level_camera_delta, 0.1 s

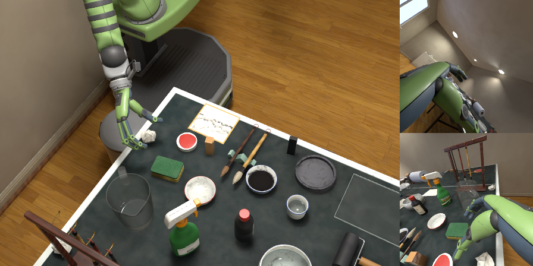R -218 1124 797, 60 74 -30, -45 0 -89, 88, tips 15 -11 143, 23 93 144, 6 93 144. L 229 956 1423, -25 -4 -97, -89 40 21, 118, tips 15 27 141, 23 -110 144, 6 -110 144. Camera 2001, -5 82 57, 100 6 0

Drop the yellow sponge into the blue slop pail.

R500501498500500500499t500500500i500500500m501500500 L500500500500500500500
